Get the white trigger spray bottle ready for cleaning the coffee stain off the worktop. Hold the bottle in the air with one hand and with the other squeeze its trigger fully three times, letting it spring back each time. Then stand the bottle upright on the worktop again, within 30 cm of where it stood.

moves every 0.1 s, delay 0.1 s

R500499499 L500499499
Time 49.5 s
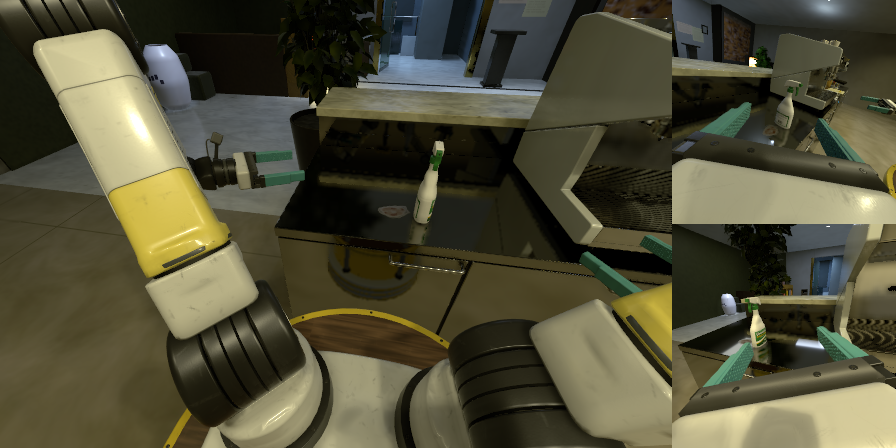C539 R631591341485507599597480516110e609504271 L475583414593507535535501407110e429506341

R497501505499501500500
R493503515497502501500
R489505527495504502500 L499500499
R486507535494505502500
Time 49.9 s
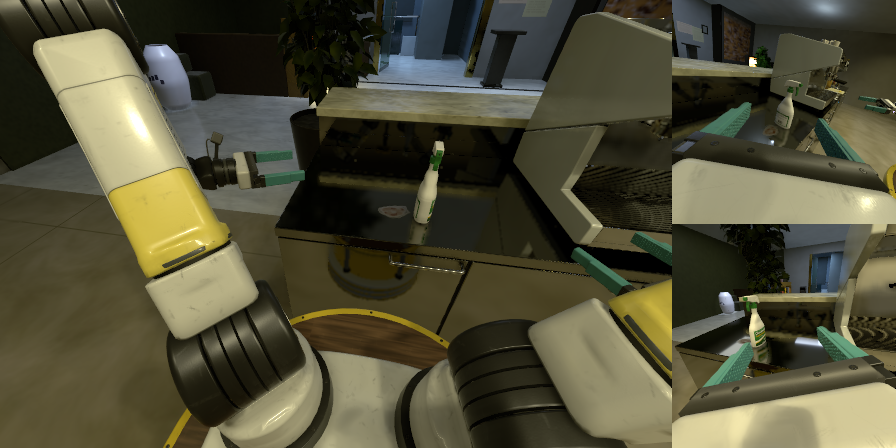C540 R628592343487510599597482515110e608504269 L474583410593507536536501407110e428507338

R482508540492506502500
R481509543491507503500
R479510545491507503500
R477511545491507503500
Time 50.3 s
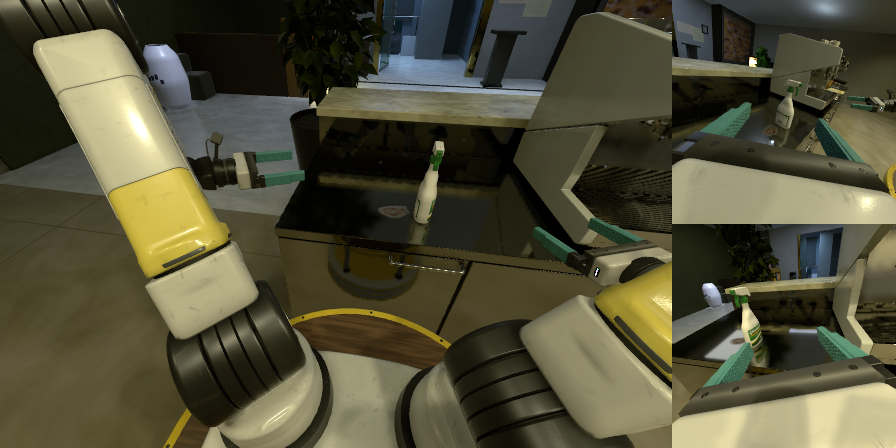C539 R622596365495521598599487508110e602499280 L475583414593507536536501407110e429506341

R475510543491507503500
R474510541490508503500
R472511540490508503500
R469511539490507503500
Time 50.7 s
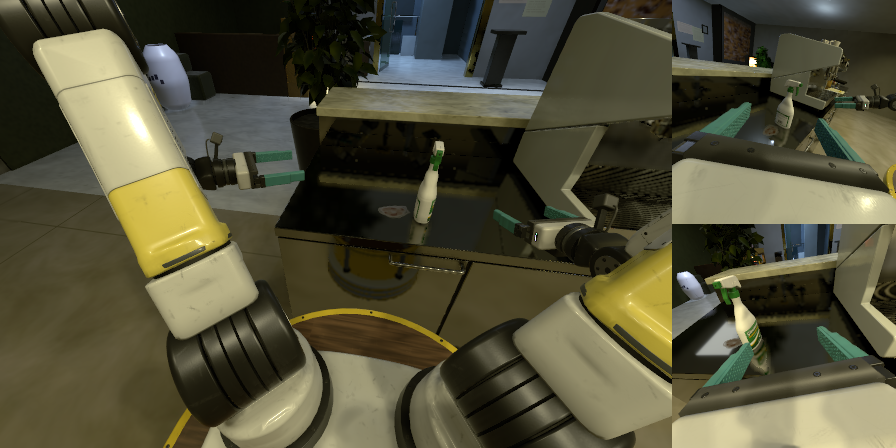C539 R611601384504534594600493498110e596496289 L475583413593507536536501407110e429506341

R467510537491507503500
R465510534491508503500
R470509525492506503500e480498526
R480505514495504502500e475496522
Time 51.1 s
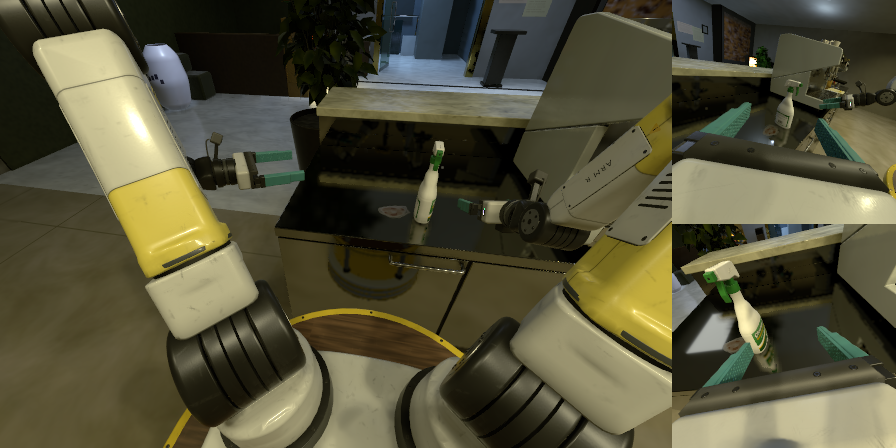C539 R596606400511547588599497489110e589494300 L475583413593507536536501407110e429506341

R488503508497502501500e471495521
R490502506498502501500e467495521
R490502506498502501500e465496521
R490502507498502500500e464498519
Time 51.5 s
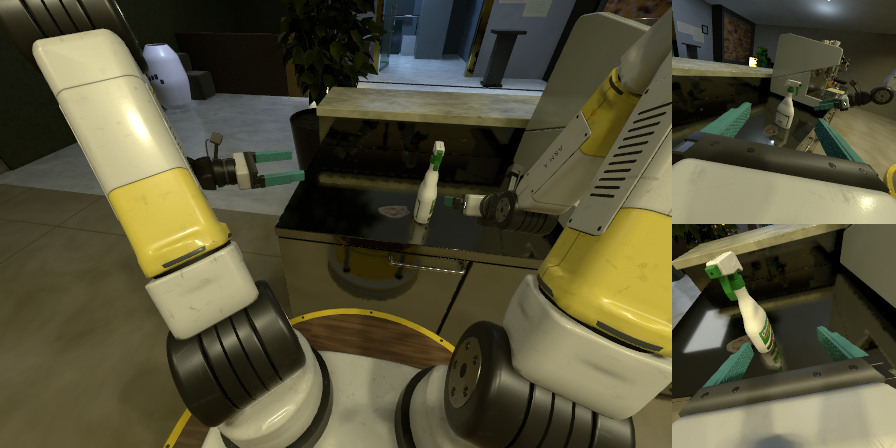C539 R591607404513551585599498485110e577492309 L475583413593507536536501407110e429506341

R490502507497502500500e464499518
R490501507498502501500e465500516
R487503508497502501500e459502518
R483506511496503501500e450505521
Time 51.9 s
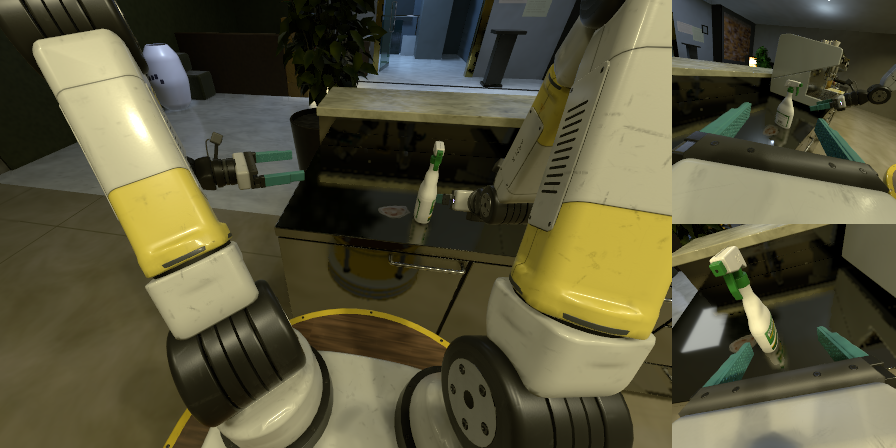C539 R587609408515554583598499483110e562492317 L475583413593507536536501407110e429506341

R480506514496503501500e447508520
R480506515496504501500e449510517
R479508518496504501500e452513516
R477511522495504501500e455517518
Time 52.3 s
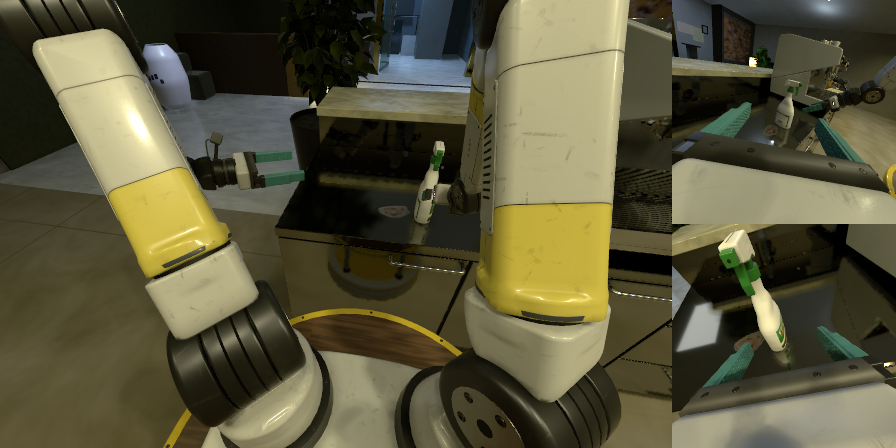C539 R578612414518560578598500478110e541494324 L475583413593507536536501407110e429506341

R483513522496504501500e464519519
R491512518498502501500e476518518
R498508510499501501500e488513513
hold
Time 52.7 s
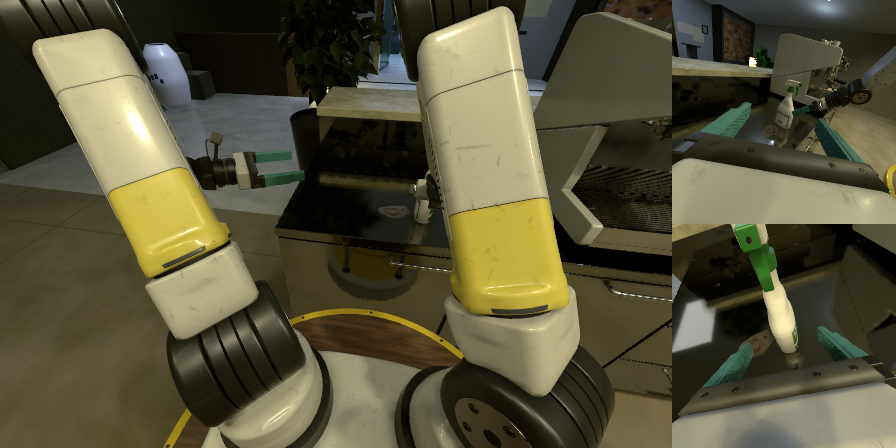C539 R572617423520564574597500474110e526501331 L475583413593507536536501407110e429506341

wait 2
L501499499
hold
R501499498
hold
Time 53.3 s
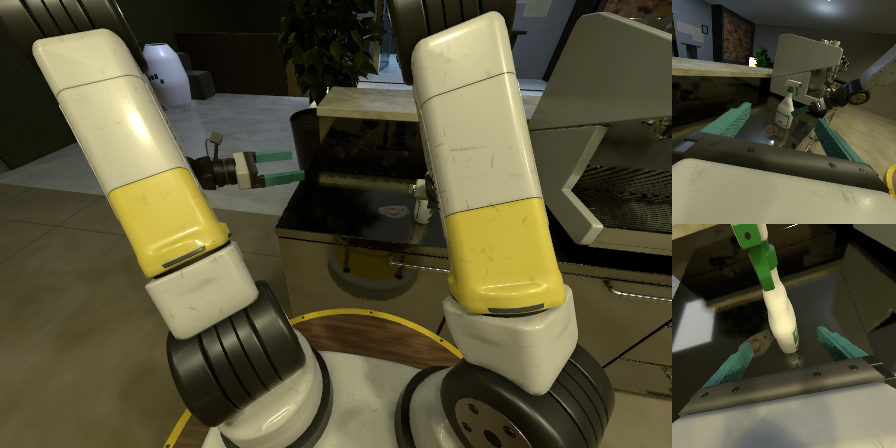C539 R572617424520564574596500474110e525502332 L475583413593507535535501407110e429506341

hold
R503507508e495511513
R506515518e490523525
R508523527e485534533
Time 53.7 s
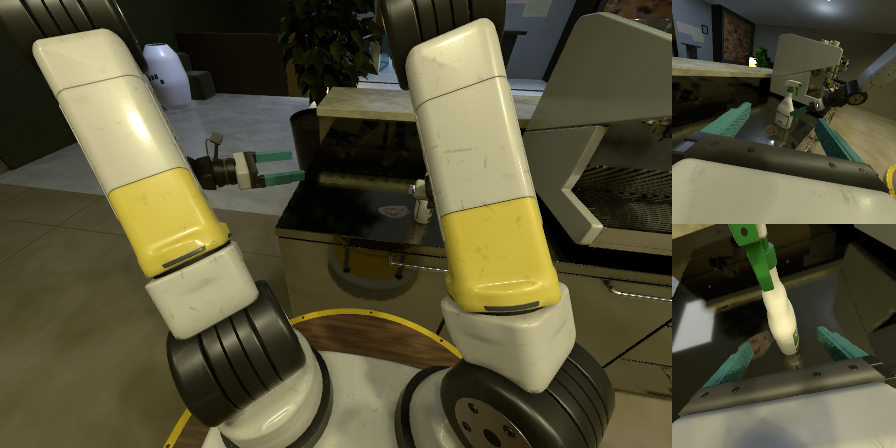C539 R573619426520564574596500474110e525504334 L475583413593507536536501407110e429506341

R509526530e482542535
R508525528500501500500e482542531
R507520524501501500466e489535524
R505514518
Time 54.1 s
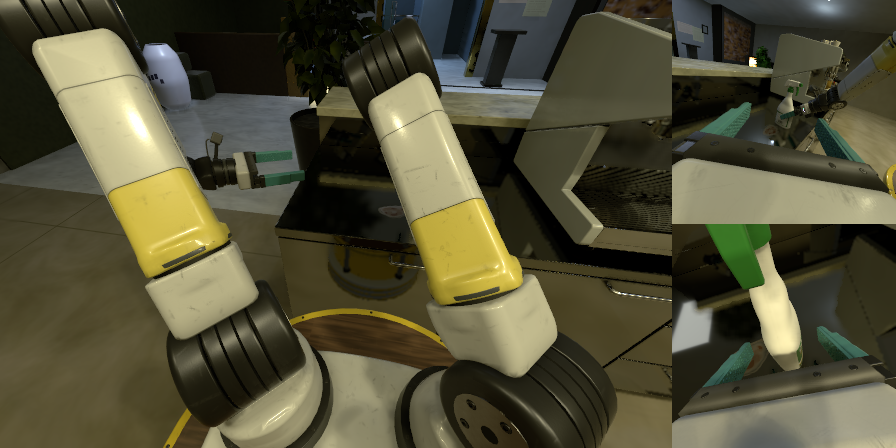C539 R576630439521565573596500473110e518520348 L475583413593507536536501407110e429506341

R504509512
R502504505
hold
hold
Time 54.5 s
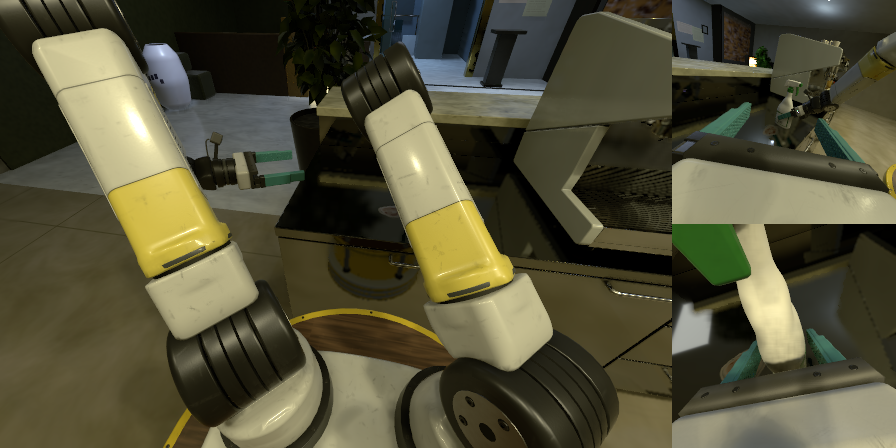C539 R577634443521564574596500473076e518526353 L475583413593507536536501407110e429506341

R501499499500500500460
R501499499500500500460
R500499499500500500460
R500499499500500500490
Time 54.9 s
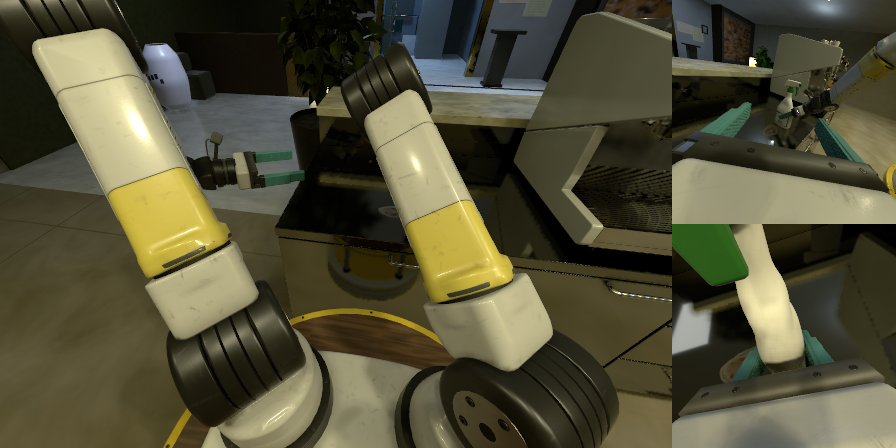C539 R578634443521564574596500473057e517526353 L475583413593507535535501407110e429506341

R500499499500500500490
R500499499500500500490
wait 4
R500491499 L511496501499500503500
R499482499500499500500 L522492504498500506476
R496470498501497500500 L532489507497500508500
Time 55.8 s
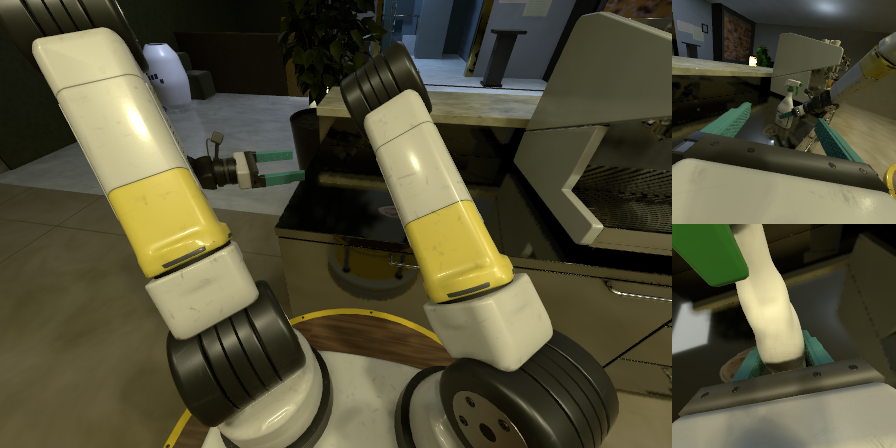C539 R577633443521565573596500473057e518526352 L476583414593509535536501407110e430505340

R488463496501494500500 L537488509496500510500
R476467494501488500500 L543486509495500512500
R467476493501484500500 L546484510495500513500
R462483492501482501500 L547484511495500513500
